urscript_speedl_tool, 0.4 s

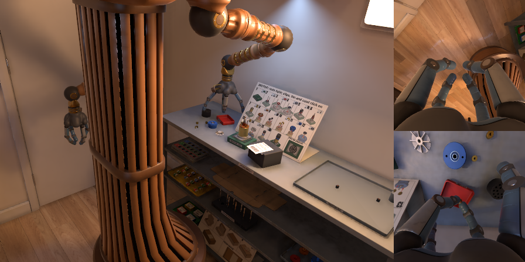R 198 711 1686, 0 100 -1, 0 1 100, 3, tips 0 -10 178, 116 0 177, 0 12 179, -116 0 177. L -628 888 1548, 0 100 0, 63 0 77, 30, tips 0 25 179, 24 0 179, 0 -25 179, -25 0 179. Base. Camera 1589, 2 45 89, 100 -5 0

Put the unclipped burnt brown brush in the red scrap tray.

speedl(in_tool([-0.010, 0.005, 0.010, 0.01, 0.00, -0.02]), a=5) # right
rq_move(255) # right
set_thumb([0.000, 0.000, 0.000]) # right
set_index([0.000, 0.000, 0.000]) # right
set_middle([0.000, 0.000, 0.000]) # right
set_ring([0.000, 0.000, 0.000]) # right
speedl(in_tool([0.000, 0.000, 0.000, 0.00, 0.00, 0.00]), a=5) # left
rq_move(216) # left
set_thumb([0.000, 0.000, 0.000]) # left
set_index([0.000, 0.000, 0.000]) # left
set_middle([0.000, 0.000, 0.000]) # left
set_ring([0.000, 0.000, 0.000]) # left
set_base([0.000, 0.000, 0.000])
